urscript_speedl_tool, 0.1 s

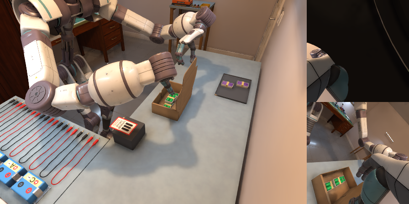R 72 506 700, 34 91 22, -10 -20 97, 66, tips 21 15 153, 29 101 155, 6 101 155. L 177 503 919, 2 93 -38, 81 21 55, 66, tips 21 -14 153, 30 -101 154, 6 -101 154. Base. Camera 1582, -1 66 75, 100 1 0

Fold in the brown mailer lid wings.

speedl(in_tool([-0.023, 0.011, -0.008, -0.06, -0.01, -0.14]), a=5) # right
rq_move(113) # right
set_thumb([0.000, 0.000, 0.000]) # right
set_index([0.000, 0.000, 0.000]) # right
set_middle([0.000, 0.000, 0.000]) # right
speedl(in_tool([-0.021, 0.019, -0.009, 0.13, -0.10, 0.35]), a=5) # left
rq_move(112) # left
set_thumb([0.000, 0.000, 0.000]) # left
set_index([0.000, 0.000, 0.000]) # left
set_middle([0.000, 0.000, 0.000]) # left
set_base([0.000, 0.000, 0.00])
